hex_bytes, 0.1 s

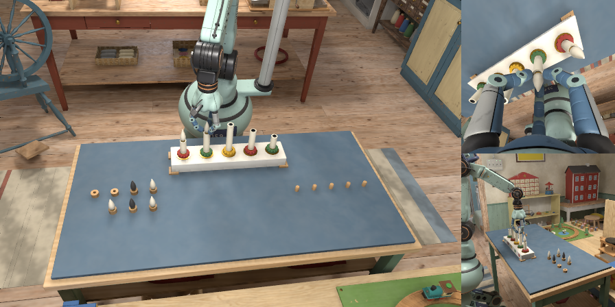R -31 742 897, 0 100 -1, -62 1 78, 22, tips 0 -19 147, 16 8 146, -15 12 147. Base. Camera 913, 4 69 72, 100 -6 0

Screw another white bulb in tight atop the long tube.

800800800800800800CBA8008008008008008007F87F27FE800800800
